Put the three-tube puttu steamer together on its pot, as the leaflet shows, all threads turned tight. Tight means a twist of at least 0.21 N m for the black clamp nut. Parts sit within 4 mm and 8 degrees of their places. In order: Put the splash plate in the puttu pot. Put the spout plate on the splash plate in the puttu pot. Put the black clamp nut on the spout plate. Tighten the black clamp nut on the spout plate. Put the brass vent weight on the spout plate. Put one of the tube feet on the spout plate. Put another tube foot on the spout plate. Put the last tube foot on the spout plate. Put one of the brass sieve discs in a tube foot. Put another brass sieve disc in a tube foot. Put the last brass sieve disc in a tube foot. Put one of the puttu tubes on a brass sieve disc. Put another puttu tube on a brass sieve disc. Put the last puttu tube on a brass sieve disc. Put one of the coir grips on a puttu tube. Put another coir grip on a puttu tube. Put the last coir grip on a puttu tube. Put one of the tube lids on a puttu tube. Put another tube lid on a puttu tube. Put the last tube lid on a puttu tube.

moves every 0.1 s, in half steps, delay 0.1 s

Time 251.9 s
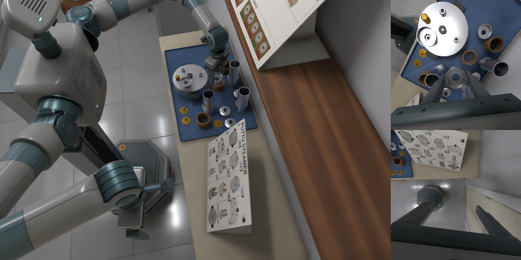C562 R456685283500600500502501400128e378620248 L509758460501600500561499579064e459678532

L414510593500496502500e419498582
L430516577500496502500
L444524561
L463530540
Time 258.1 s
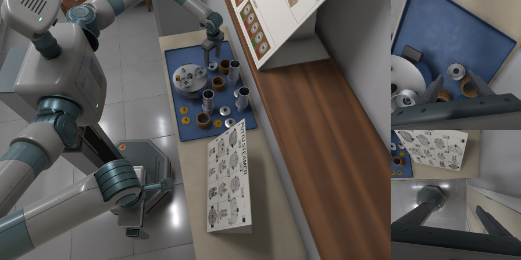C562 R456685283500600500502500400128e379620248 L509784509500600500567500574079e439687548

hold
hold
hold
hold
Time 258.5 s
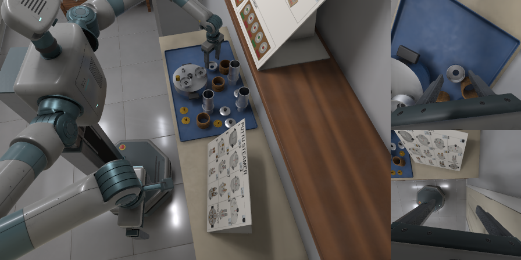C562 R456685283500600500502500400128e379620248 L509787509500600500567500574079e440688548

L498524498
L498548498
L498560498e516524484
L498554500
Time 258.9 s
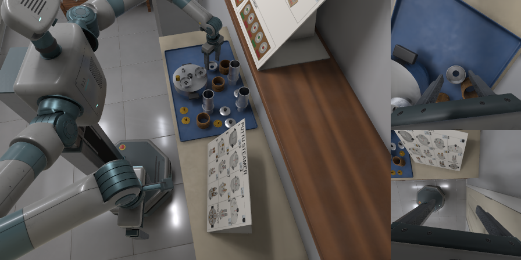C562 R456685283500600500502500400128e379620248 L509791508500600500567500574079e440690547

L500532500502500500500
L498516500
hold
hold
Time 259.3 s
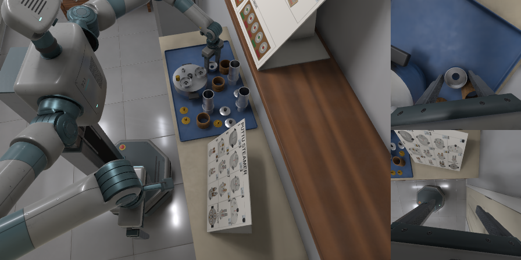C562 R456685283500600500502500400128e379620248 L509796508500600501567500574079e442692545

hold
hold
L498498500500500500472
hold
L498498500
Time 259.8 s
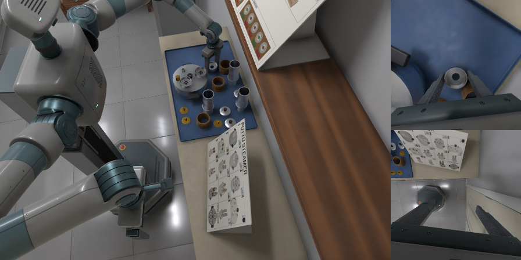C562 R456685283500600500502500400128e379620248 L509796509500600501567500574064e442692545

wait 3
L496476499498502498500
L491452495
L478420489498506498500
L463398481498510500500
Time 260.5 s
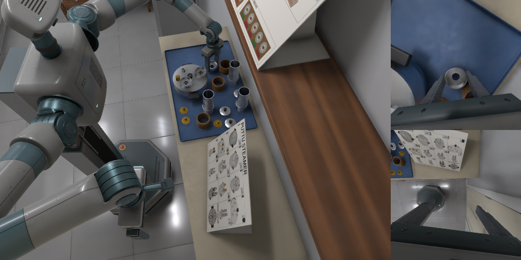C562 R456685283500600500502500400128e379620248 L509793508500600500568500574063e440690547

L448382473500514500500
L436378465500518502500
L419388457500524502500
L406402449500528502500e463458526
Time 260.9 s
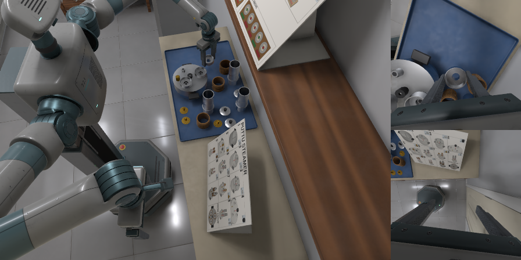C562 R456685283500600500502500400128e379620248 L501775504501600500573499568063e433682552

L393418443500532502500e461464526
L384434438500534502500e467470521
L384454438498534502500
L390474441498532502500
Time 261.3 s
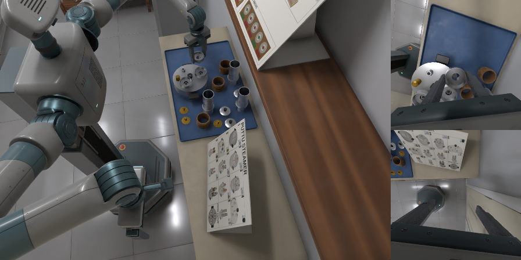C562 R456685283500600500502500400128e379620248 L486763495501600500584499555063e427677556

L406494451498526502500
L426512460500522502500
L450524473500514502500
L469530484
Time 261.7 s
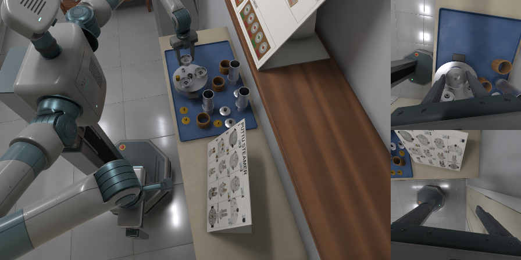C562 R456685283500600500502500400128e379620248 L472762487501600500591499542063e426678557

L485528492
L492522497
hold
L496506501
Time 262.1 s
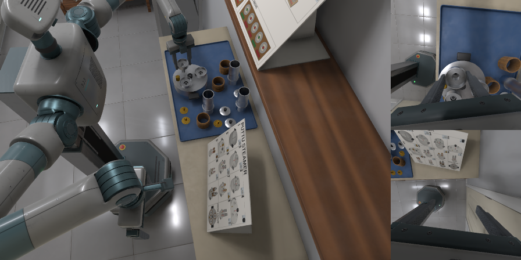C562 R456685283500600500502500400128e379620248 L469766486500600500591500541063e426680557

hold
hold
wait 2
L500502500
L500506500
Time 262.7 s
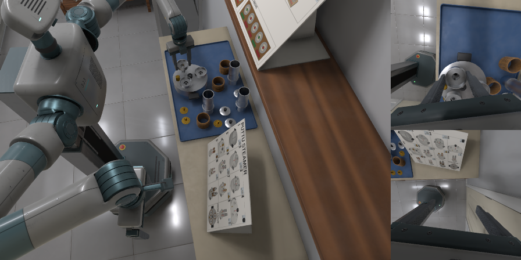C562 R456685283500600500502500400128e379620248 L469767486500600500591500541063e426680557

L498510500500502500500
L498512500
L498512500
L498512500
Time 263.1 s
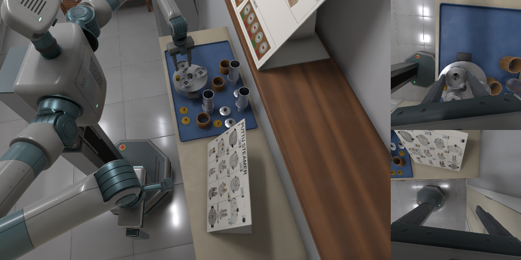C562 R456685283500600500502500400128e379620248 L469769486500600500592500540063e426681556

L498510500
L496510501
L496510501
L498512500
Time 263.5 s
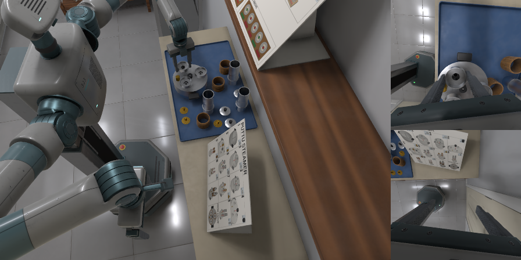C562 R456685283500600500502500400128e379620248 L469771486500600500592500540063e426682556

L498512500
L498510500
L498506500
hold
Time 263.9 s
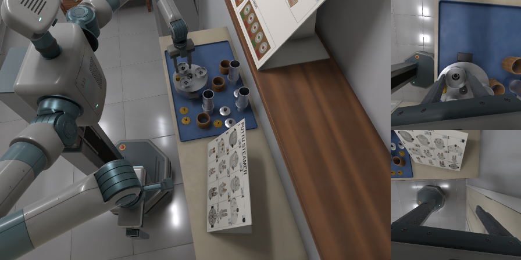C562 R456685283500600500502500400128e379620248 L469773486500600500592500540063e427683556

hold
L498500500
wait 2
L498500500500500500516
hold
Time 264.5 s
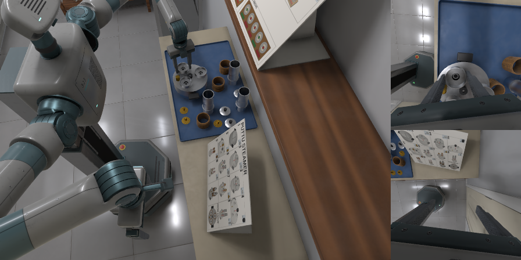C562 R456685283500600500502500400128e379620248 L469773486500600500592500540079e427683556

hold
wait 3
L498474500
L500452500e500474502
L505436493
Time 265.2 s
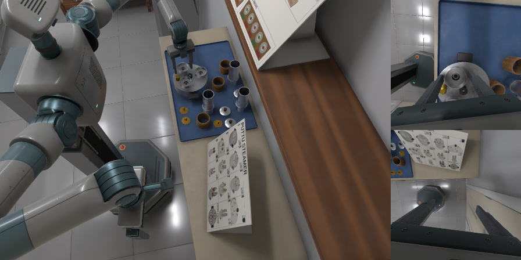C562 R456685283500600500502500400128e379620248 L469773486500600500592500540079e427683556

L514440484502502500500
L529456461502504500500
L546476439500508500500
L556494413500510500500
